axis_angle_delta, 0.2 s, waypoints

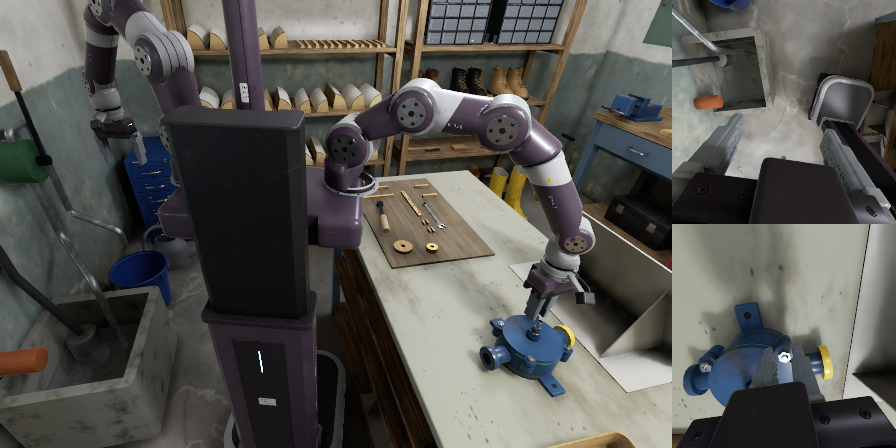R -90 -643 83, 0 0 -100, 40 -92 0, 21. L 237 498 263, 0 0 -100, 0 -100 0, 94. Base. Camera -704 -206 716, 82 6 -56, 8 -100 2

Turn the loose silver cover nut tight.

right position: 0.0 0.1 0.0; rotation: 0.02 0.01 1.00 1.0
left position: 0.0 0.0 0.0; rotation: -0.27 0.96 0.02 0.1
base: 0.0 0.0 0.0
